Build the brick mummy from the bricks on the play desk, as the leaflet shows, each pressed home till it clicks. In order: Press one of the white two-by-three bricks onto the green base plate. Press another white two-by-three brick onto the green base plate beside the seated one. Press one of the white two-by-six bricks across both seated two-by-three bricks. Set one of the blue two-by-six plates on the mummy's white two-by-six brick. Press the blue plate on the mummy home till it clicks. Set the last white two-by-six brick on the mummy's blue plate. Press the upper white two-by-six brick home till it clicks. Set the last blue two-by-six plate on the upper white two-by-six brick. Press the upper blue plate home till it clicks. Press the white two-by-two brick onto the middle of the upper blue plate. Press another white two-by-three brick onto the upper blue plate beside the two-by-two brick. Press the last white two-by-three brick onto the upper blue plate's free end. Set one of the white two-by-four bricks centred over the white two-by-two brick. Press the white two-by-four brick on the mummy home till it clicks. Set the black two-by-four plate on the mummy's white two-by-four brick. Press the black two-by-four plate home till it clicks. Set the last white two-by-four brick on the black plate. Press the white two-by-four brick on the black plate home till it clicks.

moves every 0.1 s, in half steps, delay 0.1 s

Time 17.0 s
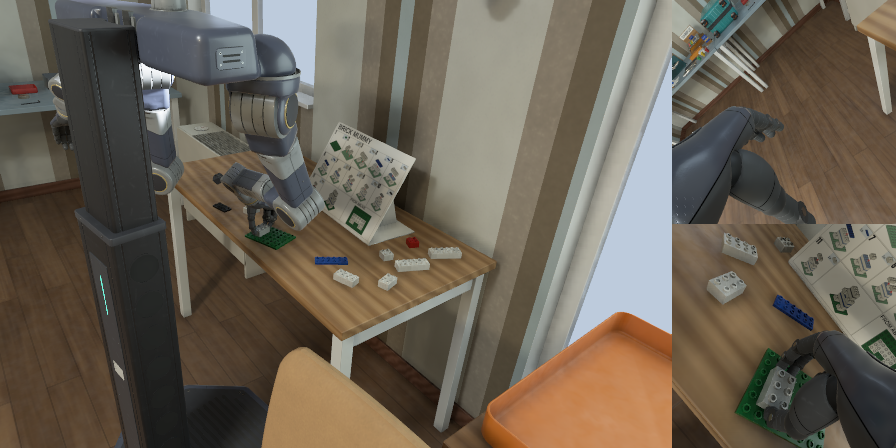C528 R457688590499600502555499584041t515519624i523575625m506575625r490543556l478542551e491626505 L335628578501600500559499419096t515512623i521394624m504394625r487393622l472396602e396634560

R503526490
R503524490
hold
hold
R500516492t502526494i499487498m500487497
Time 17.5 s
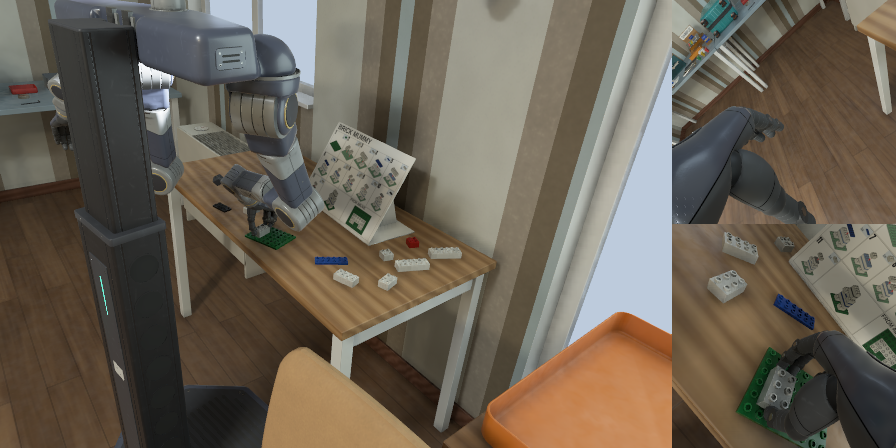C528 R457689590499600502555498584041t516519624i523576625m506575625r490543556l478542551e491626504 L335628578501600500559499419096t515512623i521394624m504394625r487393622l472396602e396634560

R500508494t500509499i500496500m500496500
R500504496t500499500i500501500m500501500
R500502498t500498500i500502500m500502500
R498500498t500497500i500503500m500503500
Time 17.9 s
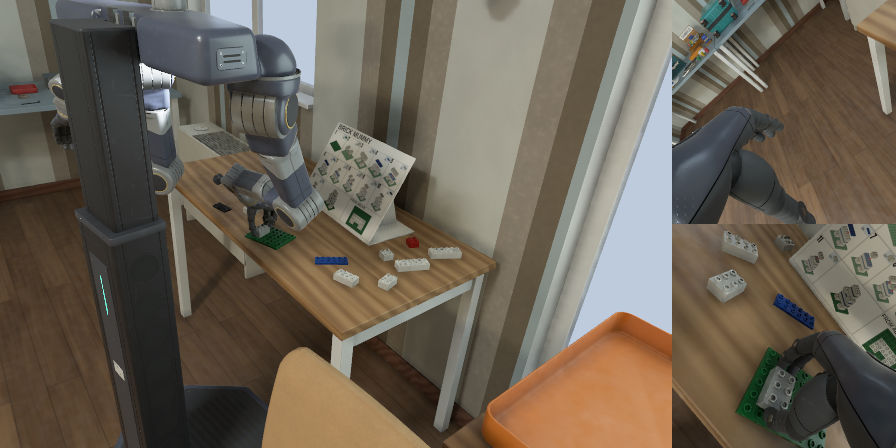C528 R457688590499600501555499583045t515517624i524577625m506577625r490543556l478542551e491626504 L335628578501600500559499419096t515512623i521394624m504394625r487393622l472396602e396634560

Rt500497500i500504500m500504500
Rt500495500i500504500m500504500r500498503l501498503
Rt500497500i500501500m500501500r500497504l501497504
Rr500499505l500499504
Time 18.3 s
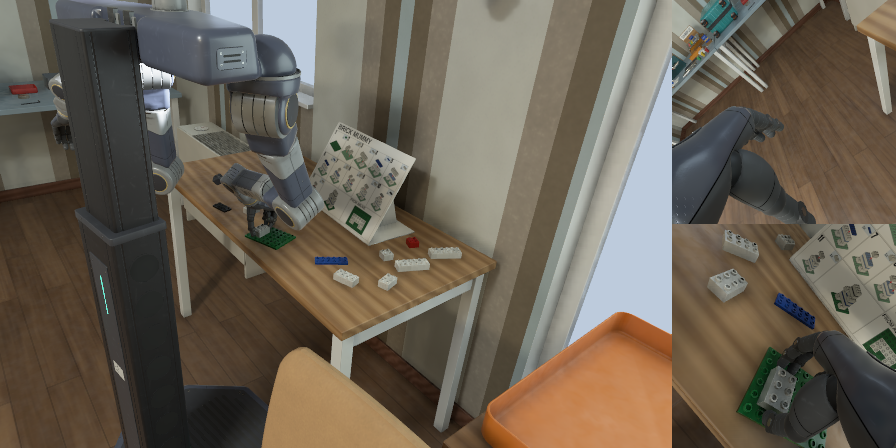C528 R457689590499600501555500583053t515513624i524581625m506581625r490542558l478541552e491626505 L335628578500600500559499419096t515512623i521394624m504394625r487393622l472396602e396634560

Rr500499503l500499502
Rl500500502
Rr500500502
R502494498r500500502l500500502
R504474496500498500500m500501500r500500502
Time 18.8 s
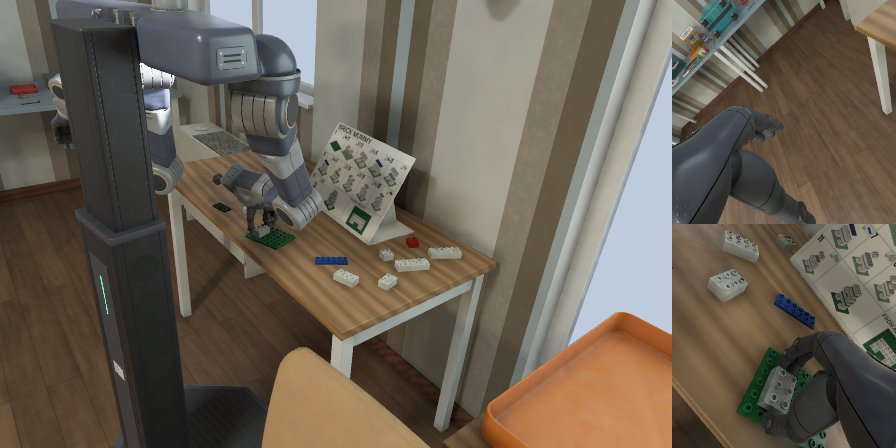C528 R457689590499600501555500583053t515512624i524581625m506580625r490540562l478540556e491626505 L335628578501600500559499419096t515512623i521394624m504394625r487393622l472396602e396634560

R512456493500494500500r500500502l500500502e521500489
R551460483500484500500r500500502e541510458
R592476474500474500500r500500502e549522421
R612486467500466500500l501500501e542524400
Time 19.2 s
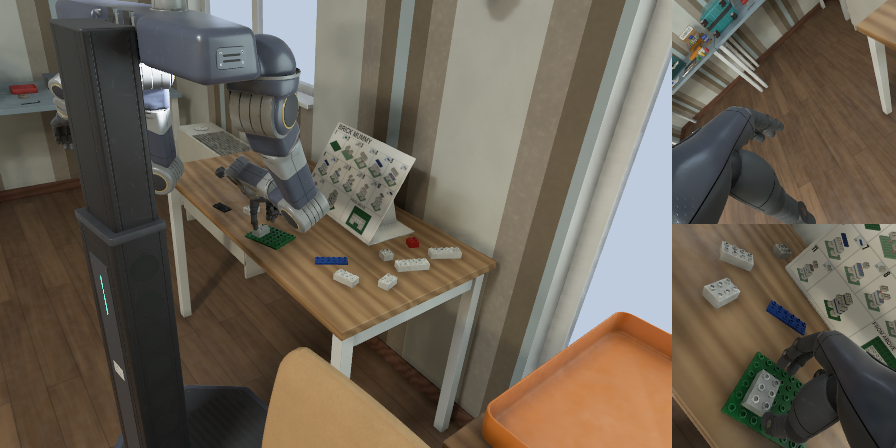C528 R462682589499600501550500587054t515512624i524581625m506581625r490540565l478540558e496627500 L335628578501600500559499419096t515512623i521394624m504394625r487393622l472396602e396634560

R616490463500460500500e530516402
R618492463500456500500e529508414
R617494461500452498500l500499501e538496428
R615496455500450498500e554482439
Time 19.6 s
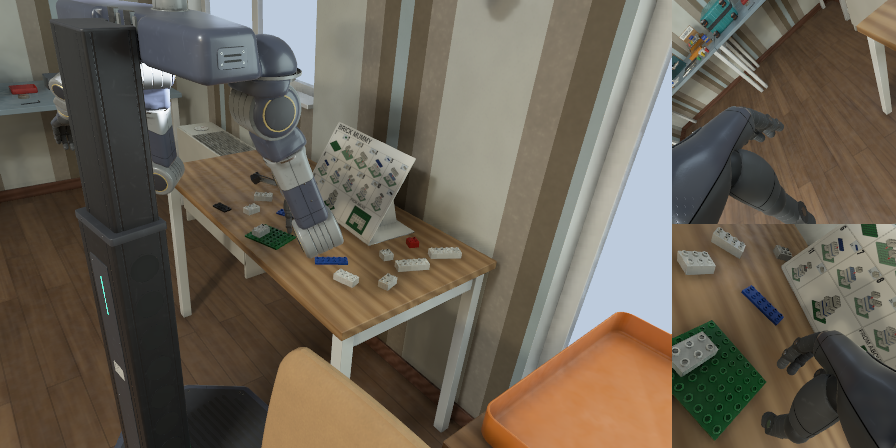C528 R487679582498600501523500597054t515512624i524581625m506581625r490540566l479540559e503630480 L335628578501600500559499419096t515512623i521394624m504394625r487393622l472396602e396634560

R615496447500448498500
R610494437498448500500
R604494430498448500500
R599494424500446500500
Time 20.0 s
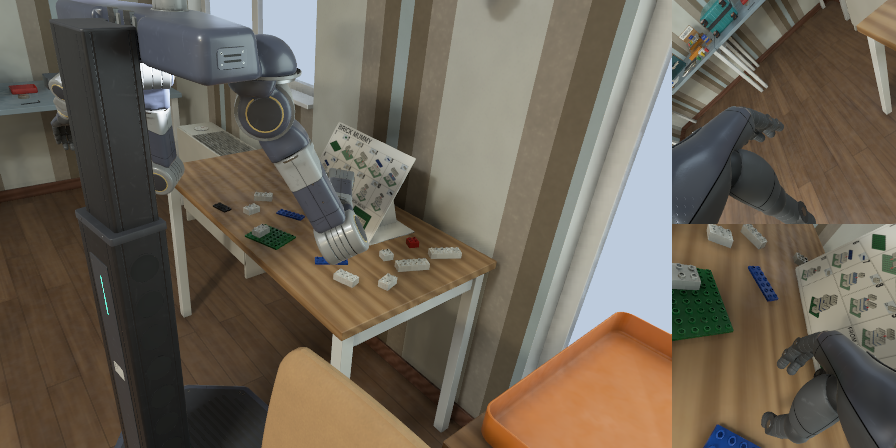C528 R511678571499600500485500599054t515512624i524581625m506581625r490540566l479539560e517624468 L335628578501600500559499419096t515512623i521394624m504394625r487393622l472396602e396634560

R593494417500448500500
R585494413498450500500
R580494409498450500500
R578494407500454500500
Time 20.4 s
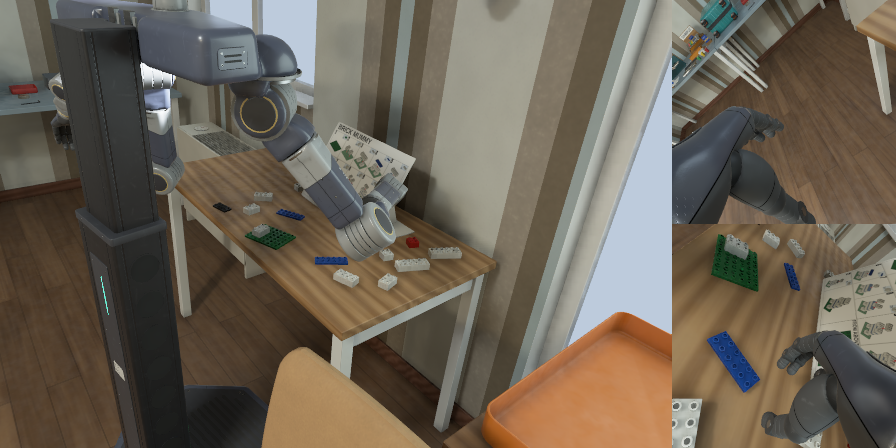C528 R532677553500600500449500586054t515512624i524581625m506581625r490540566l479539560e526616459 L335628578501600500559499419096t515512623i521394624m504394625r487393622l472396602e396634560

R576496410500460500500e527468486
R565500420498466500500e527470492
R552504433498474500500e520478497
R533516458500484500500
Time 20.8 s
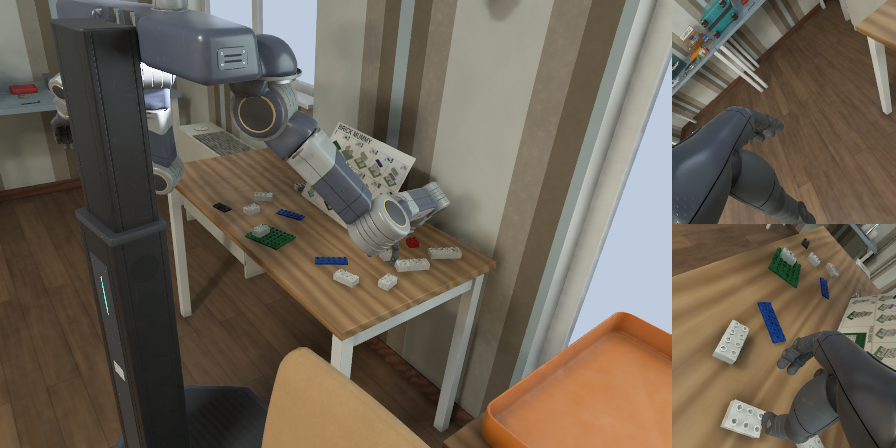C528 R548677535500600500426500567054t515512624i524581625m506581625r490540566l479539560e532610456 L335628578500600500559500419096t515512623i521394624m504394625r487393622l472396602e396634560

R515524481500490500500
R502518494
hold
hold
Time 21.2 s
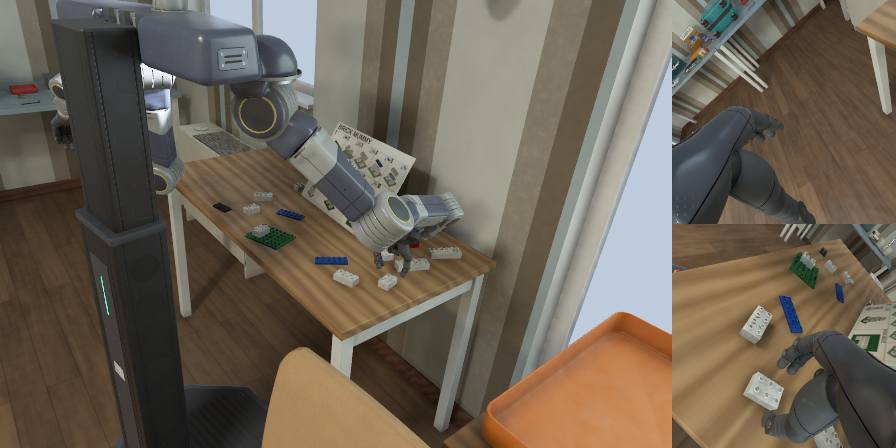C528 R553681529500600500420499560054t515512624i524581625m506581625r490540566l479539560e533609457 L335628578500600500559500419096t515512623i521394624m504394625r487393622l472396602e396634560

R498500498
Rt500505500i500496500m500496500
R496506502t500506500i500495500m500495500
R492510504i500495500
R492512504i500499500m500499500
